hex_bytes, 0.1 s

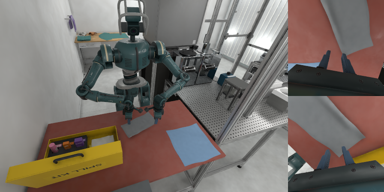R -84 770 706, -2 100 6, 1 6 -100, 38. L 117 767 713, -3 100 6, -2 -6 100, 36. Base. Camera 843, 2 60 80, 100 -4 0

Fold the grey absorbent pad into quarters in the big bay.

7F47987FE7C782E8B6A828287E27FB8357E68AAAC7800800800
